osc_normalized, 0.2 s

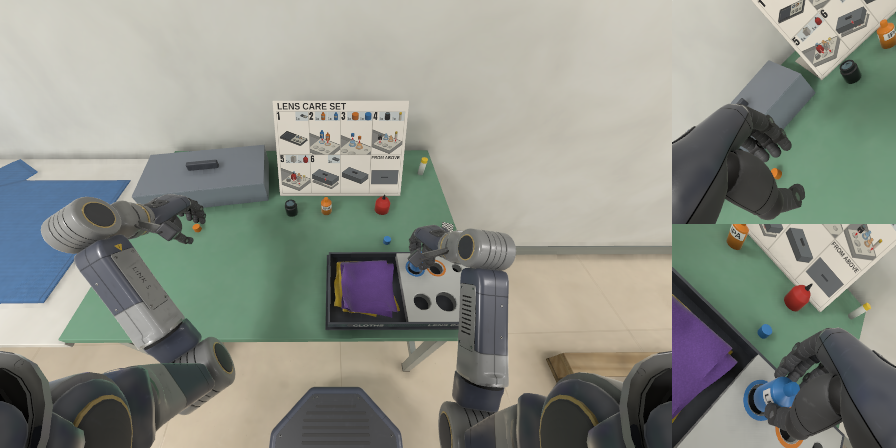R 454 -212 921, 0 0 -100, 98 21 0, 27, tips 15 25 124, 21 67 125, 4 67 126, -12 61 122, -28 63 110. L 484 339 1003, 14 -2 -99, -98 17 -14, 40, tips 15 -19 124, 21 -74 125, 4 -74 125, -12 -75 122, -28 -77 109. Base. Head 0 52. Camera 109 0 1499, 62 0 -78, 0 -100 0

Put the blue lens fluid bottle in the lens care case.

[0.000, 0.001, -0.016, 0.000, 0.000, 0.000, 0.76, 0.000, 0.000, 0.000, 0.000, 0.000, 0.000, 0.000, 0.000, 0.000, 0.000, 0.000, 0.000, 0.000, 0.000, 0.000, 0.000, 0.000, 0.000, 0.000, 0.000, 0.000, 0.18, 0.000, 0.000, 0.000, 0.000, 0.000, 0.000, 0.000, 0.000, 0.000, 0.000, 0.000, 0.000, 0.000, 0.000, 0.000, 0.000, 0.000, 0.000, 0.000, 0.000]
